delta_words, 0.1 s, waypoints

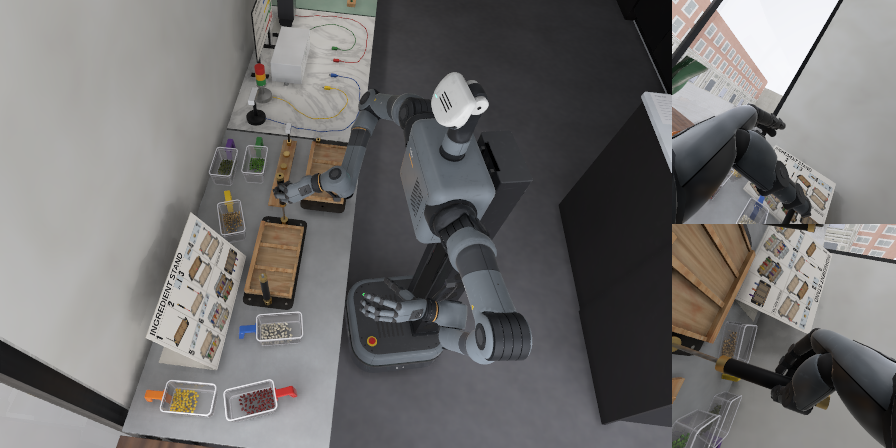R -127 1230 940, -64 47 60, -68 0 -73, 16, tips 17 29 123, 25 61 124, 6 63 124, -14 43 56. L 170 1102 504, -80 12 59, 57 44 69, 96, tips 17 13 122, 29 -106 123, 6 -107 125, -18 -107 121. Base. Camera 1462, 4 84 55, 100 -5 0

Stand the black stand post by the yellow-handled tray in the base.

R down 23 tipaway 1 tipleft 1 close 15t503529488i499488496m500482491r500500500 L right 0 ccw 1t500500500 B500500500
